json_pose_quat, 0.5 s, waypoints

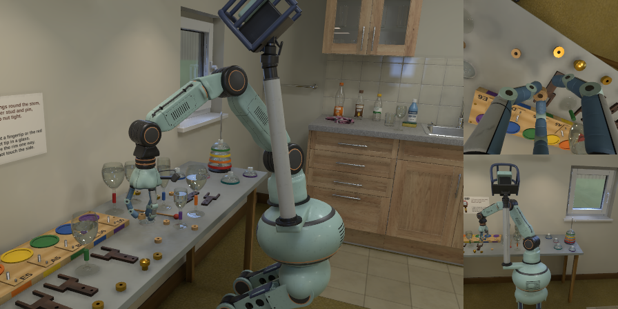R 272 463 130, -1 1 -100, 2 100 1, 28, tips 0 -7 147, 25 14 147, -26 15 147. Base. Camera -364 1422 611, 34 -91 -24, -93 -36 4
{"arm": {"position": [0.272, 0.463, 0.130], "rotation": [0.003, -0.011, -1.000, -0.003], "gripper": 0.028, "thumb": [0.000, -0.007, 0.147], "index": [0.025, 0.014, 0.147], "middle": [-0.026, 0.015, 0.147]}, "base": [0.000, 0.000, 0.000]}

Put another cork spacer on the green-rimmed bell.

{"arm": {"position": [0.300, 0.274, 0.208], "rotation": [0.007, -0.310, -0.951, 0.004], "gripper": 0.013, "thumb": [0.000, -0.002, 0.145], "middle": [-0.018, 0.009, 0.144]}}
